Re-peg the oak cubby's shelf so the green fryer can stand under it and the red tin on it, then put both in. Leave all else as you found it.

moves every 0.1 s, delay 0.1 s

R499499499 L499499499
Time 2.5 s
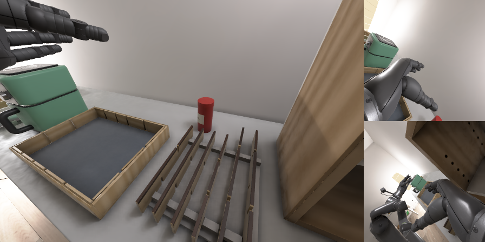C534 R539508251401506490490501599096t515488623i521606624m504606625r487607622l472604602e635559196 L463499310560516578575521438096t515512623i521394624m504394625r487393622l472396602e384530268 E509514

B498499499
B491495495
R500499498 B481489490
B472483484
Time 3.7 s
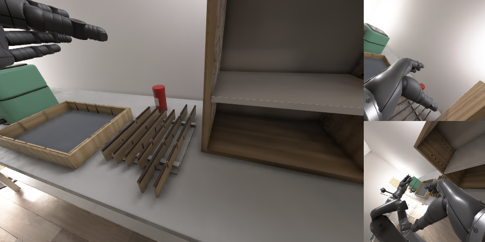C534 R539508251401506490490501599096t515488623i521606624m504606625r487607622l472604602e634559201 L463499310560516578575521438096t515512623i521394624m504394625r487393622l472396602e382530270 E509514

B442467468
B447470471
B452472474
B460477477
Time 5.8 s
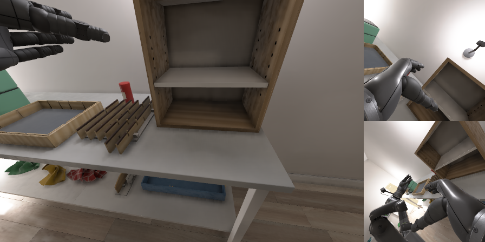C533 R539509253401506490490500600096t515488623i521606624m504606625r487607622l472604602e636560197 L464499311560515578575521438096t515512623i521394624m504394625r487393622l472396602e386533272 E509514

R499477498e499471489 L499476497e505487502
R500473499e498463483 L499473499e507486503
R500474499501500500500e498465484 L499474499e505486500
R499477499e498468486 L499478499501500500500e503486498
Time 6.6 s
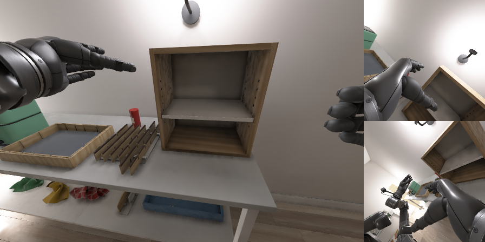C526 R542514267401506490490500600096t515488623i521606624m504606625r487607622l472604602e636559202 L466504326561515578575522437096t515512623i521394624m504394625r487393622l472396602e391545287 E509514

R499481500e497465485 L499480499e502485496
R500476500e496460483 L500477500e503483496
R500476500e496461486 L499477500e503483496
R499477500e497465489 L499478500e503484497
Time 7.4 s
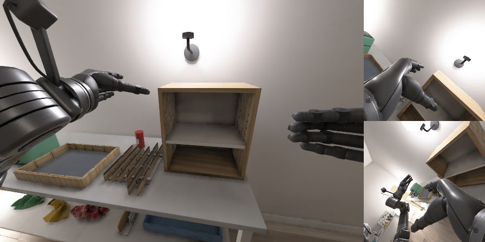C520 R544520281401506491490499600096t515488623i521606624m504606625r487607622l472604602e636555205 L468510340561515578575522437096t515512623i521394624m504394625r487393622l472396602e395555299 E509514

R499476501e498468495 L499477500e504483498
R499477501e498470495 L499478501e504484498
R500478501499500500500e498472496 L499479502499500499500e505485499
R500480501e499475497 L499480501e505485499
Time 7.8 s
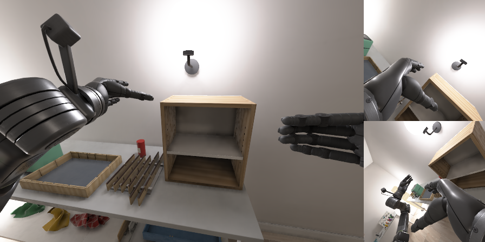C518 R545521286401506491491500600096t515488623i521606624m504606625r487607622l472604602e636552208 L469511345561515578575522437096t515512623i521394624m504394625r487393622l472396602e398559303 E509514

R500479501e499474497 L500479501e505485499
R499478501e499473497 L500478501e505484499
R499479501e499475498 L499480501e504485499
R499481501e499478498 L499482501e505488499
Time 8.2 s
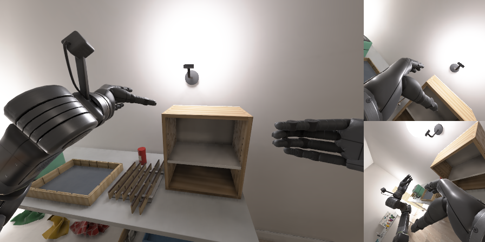C516 R545522291401506491491500600096t515488623i521606624m504606625r487607622l472604602e636552211 L470513350561515578575521437096t515512623i521394624m504394625r487393622l472396602e400562307 E509514

R499481501e500478498 L499482501e505487500
R500478501e499475498 L500479501e507486501
R500477501e500475499 L500478501e507485502
R500477501e500475500 L500478502499500501500e509486503
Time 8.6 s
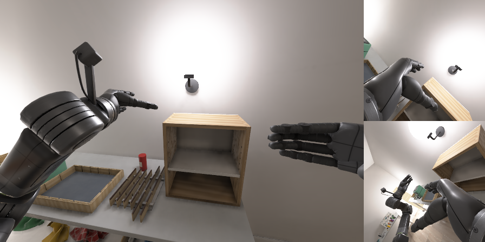C515 R546523294401506491491500600096t515488623i521606624m504606625r487607622l472604602e636551213 L471514353561515578575521437096t515512623i521394624m504394625r487393622l472396602e403566310 E509514

R499477501e500476500 L499477501e510487503
R499479502499501500500e500477500 L499480501e510490503
R499483501e501481500 L499484501e509493503
R499488501e501487500 L499488501e510498504
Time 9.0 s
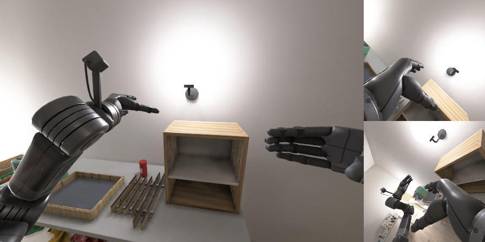C514 R546525297401506491491501600096t515488623i521606624m504606625r487607622l472604602e636552215 L471516356561516578575521437096t515512623i521394624m504394625r487393622l472396602e407571313 E509514

R499493500e500493501 L500493501e512503505
Re500498501 L500497500e511506505
R500497500
hold
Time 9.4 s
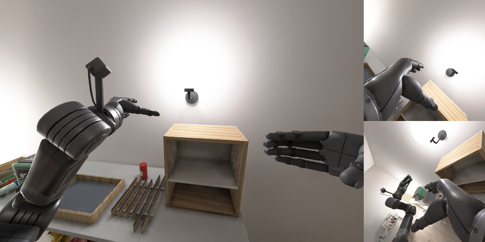C514 R546527297401506491491501600096t515488623i521606624m504606625r487607622l472604602e636552216 L471518356561516578575521437096t515512623i521394624m504394625r487393622l472396602e411575315 E509514

hold
hold
E498504
E492524
E481553
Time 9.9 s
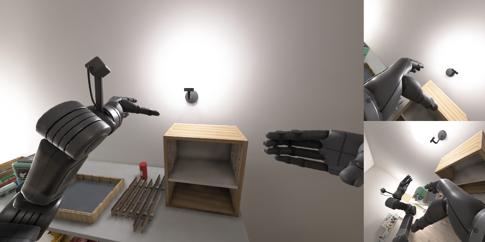C515 R546526298401506491491501600096t515488623i521606624m504606625r487607622l472604602e637552216 L471517356561516578575521437096t515512623i521394624m504394625r487393622l472396602e411575315 E508514

E472580
E469588
E474574
hold
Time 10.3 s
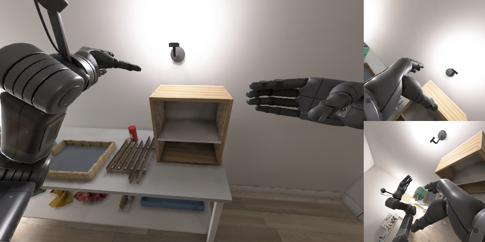C532 R539520302402506481481501598096t515488623i521606624m504606625r487607622l472604602e637545231 L457511353552516584581521445096t515512623i521394624m504394625r487393622l472396602e402569305 E502532

hold
hold
hold
hold
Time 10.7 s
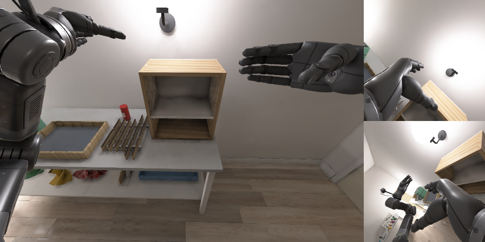C538 R536517304403506477477501597096t515488623i521606624m504606625r487607622l472604602e637543237 L452508351549516586583521449096t515512623i521394624m504394625r487393622l472396602e399566302 E500538

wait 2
R505494504494501506500t500505501i500495501m500495500r500495500l500497502 L499502501500500498500t500495501i500505501m500505500r500505500l500503502
R511488510487503513500t500510501i500490501m500489500r500489500l500492504 L500505502499500497500t500490501i500510501m500511500r500511500l500508504
R517485514483504517500t500511501i500488501m500488500r500488500l500491504 L501508503499500496500t500489501i500512501m500512500r500512500l500509504
R519485515482503519500t500512500i500488500m500488500r500488500l501492504 L501509504498500496500t500487500i500512500m500512500r500512500l501508504
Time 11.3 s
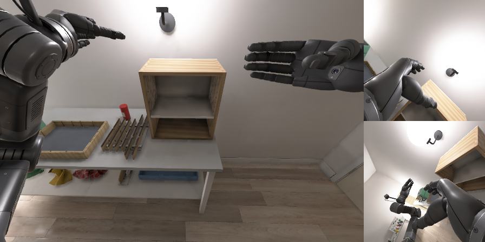C538 R539514307402492479479509597088t515495624i521597626m504599625r488599622l472599605e637544237 L453510352549515586584518448088t515505624i521402626m504401625r488401622l472401605e400567302 E500538

R521486516481503520500t500512500i500489500m500488500r500488500l501494503 L501511504498501495500t500488500i500511500m500512500r500512500l501506503
R523486518479502522500t500512500i500489500m500488500r500488500l500491502 L501513505498501494500t500488500i500511500m500512500r500512500l500509503
R526487520477502524500t500507500i500497500m500498500r500494500l500492502 L502517506498501493500i500503500m500502500r500506500l500508502
R530488522475501527500t501526497i500488499m500494499r500496500l500493500 L502518507498501492500t501474496i500513499m500506499r500505500l500507500
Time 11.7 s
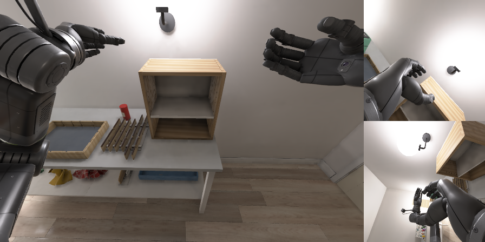C538 R548507314409461489476529593059t515510624i521583626m504584625r488584622l473587610e638550237 L453514354551514585584511447059t515490624i521417626m504416625r488416622l473413610e401571302 E500538

R534490523474500529500t500503500i500497500m500497500r500498500l500501499 L502520507497501491500t500498500i500503500m500503500l500499499
R538493525472499532500t501514498i500490499m500493499l500499498 L503521507497501491500t501485498i500511499m500508499r500502500l499501498
R539497527472497534500t499490501i500503500m500499500 L503522508497501491500t499511501i500497500m500501500e504518497
R540500527472496535500 L503522508496501490500l500501500e504518497
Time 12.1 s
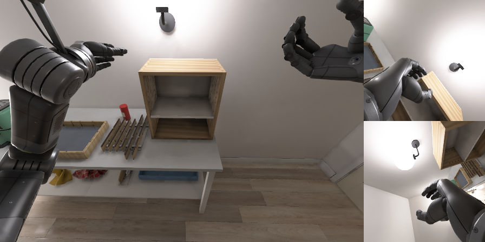C538 R563503324432427510460548578040t516523624i521575625m504579625r488581622l473583609e638560238 L455523357554511584584499446038t516476623i521425625m504421625r488419622l473417609e402579301 E500538

R540505527473495536500 L502523508496501489500m500498501e504519496
R538509526474494535500t500496500 L503522508497501490500e505520495
R537514526474493536500 L503524508497501490500i500499500e505521494
R535516526475492536500 L503523508496501490500
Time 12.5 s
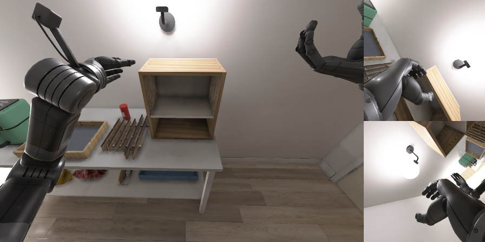C538 R581505336471412537431546556052t515514624i521580625m504580625r488581622l473583609e638568238 L457531360556507582582485445052t515487624i521420625m504420625r488419622l473417609e404586300 E500538

R533521525476491537500 L502523508496501490500
R530523524478490537500 L502522508497501490500
R528527524478489538500 L502523509497501490500
R525529523479489538500 L503523508497501490500
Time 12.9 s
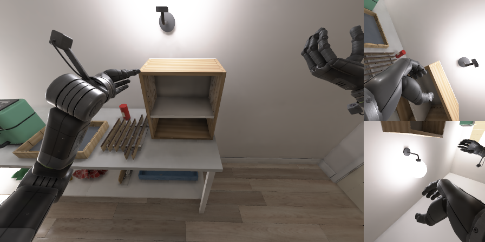C538 R596514347508423564408518534052t515513624i521580625m504580625r488581622l473583609e636576240 L458541363558503581578471445052t515487624i521420625m504420626r488419622l473417609e406594297 E500538

R521531522480488538500 L503523508497501490500e505517491
R519534522481488538500 L503523508496501490500
R515534521482488538500 L502523508496501490500
R512536520483488539500 L502523508497501490500
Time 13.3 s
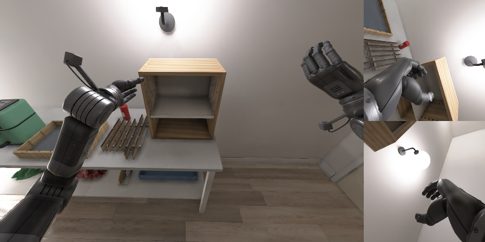C538 R606529357529454584405475519052t515513624i521580625m504580625r488581622l473583609e634585243 L460550367560499580572458446052t515487624i521420625m504420626r488419622l473417609e409602294 E500538

R507537519483488540500 L502523508497501490500
R504538518484488540500 L503522508497501490500
R501538518485487540500 L503522507496501490500e505514490
R499537517486488539500 L503522507497501490500e504513490
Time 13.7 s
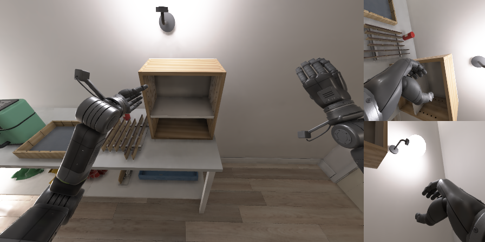C538 R609545366528492596429431516052t515513624i521580625m504580625r488581622l473583609e628597247 L462559370560494579565446447052t515487624i521420625m504420626r488419622l473417609e412609289 E500538

R495536516486488540500e470537516 L503523508497501490500e506515489
R492536515486488540500e462541519 L503523508497501490500e515519489
R489536515487488541500e456541520 L502523508496501490500e522521489
R487536515487489541500 L503523507496501490500e520519489
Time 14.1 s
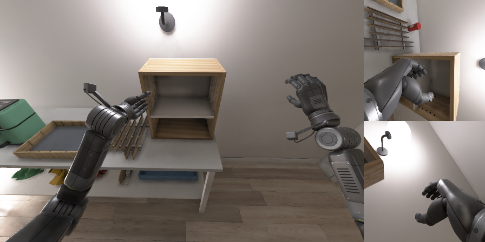C538 R607562373507522597473407523052t515513624i521580625m504580625r488581622l473583609e617611253 L464568374560490579556435448052t515487624i521420625m504420626r488419622l473417609e415615285 E500538

R484535514488489541500 L503523507497501490500
R482533513488490541500 L503522507497501490500
R479532512488490541500 L503523508497501490500e502508490
R477531512487491542500 L503522508497501490500e500506491
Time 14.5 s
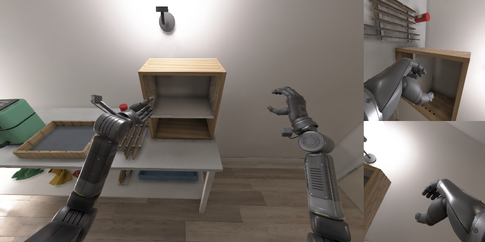C538 R599577378476533591522410538052t515513624i521580625m504580625r488581622l473583609e597624261 L465577377560485579546426451052t515487624i521420625m504420626r488419622l473417609e421622281 E500538

R476531512487491542500 L503523507496501490500
R474530512487492542500e456510512 L503522507496502490500
R473529512487492542500e473506505 L504523507497502490500
R471528511487493542500e486505499 L504523507497501490500
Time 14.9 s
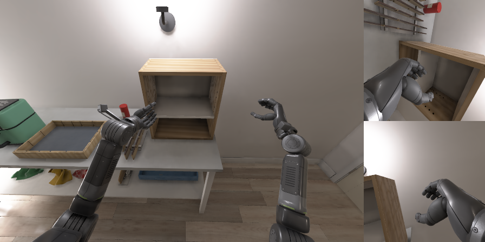C538 R589589383448526581560444557052t515513624i521580625m504580625r488581622l473583609e578630267 L467587381559481578534418454052t515487624i521420625m504420626r488419622l473417609e423625277 E500538

R470527510487494542500e492504496 L505522507497501490500
R469526509486494542500e493503497 L504521507497501490500
R466526509485494542500e492502498 L504522507497501490500
R464525509485495541500e492502499 L504523507496501490500
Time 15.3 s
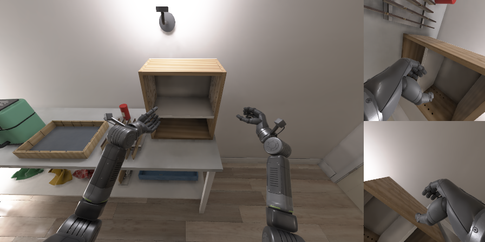C538 R576599387431504573573495569052t515513624i521580625m504580625r488581622l473583609e573632266 L469596384557476578521412457052t515487624i521420625m504420626r488419622l473417609e426628274 E500538

R462525508484496542500e492502500 L504523508496501490500
R462523507484496541500e494501501 L503522508496501491500
R463521505484496537500e495500501 L504523507497501491500
R465518504485497533500e496500502 L505522506497501490500
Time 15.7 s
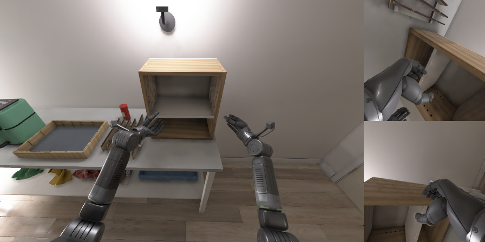C538 R561609391432480570556548568052t515513624i521580625m504580625r488581622l473583609e570633266 L470605387555473579509408462052t515487624i521420625m504420626r488419622l473417609e429629272 E500538

R468516503486498529500e496500502 L505522506497501490500
R470515502487498526500e496499503 L504520507497501491500
R472513501487498524500e497499503 L503519507497501492500
R472512501488498522500e499498503 L504518506497501492500
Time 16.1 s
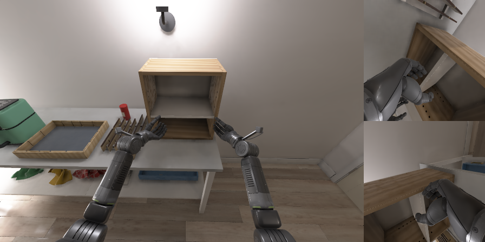C538 R549615392440468573530576557052t515513624i521580625m504580625r488581622l473583609e568633267 L472614391552469579496406466052t515487624i521420625m504420626r488419622l473417609e431630271 E500538

R473511500488499520500e501499504 L504516505497501493500
R475510499489499519500e500498503 L503512504498501494500
R476510498489499518500e493500503 L502511503498501495500
R476508498489499517500e485500503 L502509502499501495500
